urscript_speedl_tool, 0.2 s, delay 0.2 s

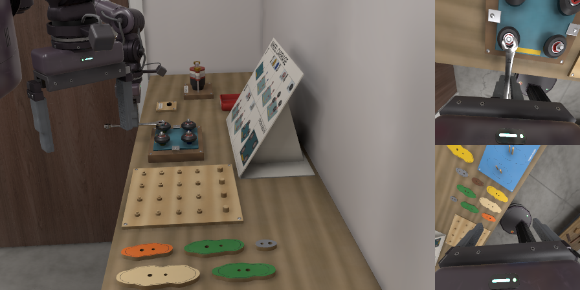R -187 259 662, 0 100 0, -77 0 -64, 110. L -250 509 1370, 0 100 0, 11 0 -99, 12. Base. Camera 571, -1 39 92, 100 2 0

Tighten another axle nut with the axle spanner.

speedl(in_tool([0.000, 0.000, 0.000, 0.00, 0.00, 0.00]), a=5) # right
rq_move(0) # right
speedl(in_tool([0.008, -0.004, 0.001, 0.00, 0.00, 0.00]), a=5) # left
rq_move(254) # left
set_base([0.000, 0.000, 0.00])
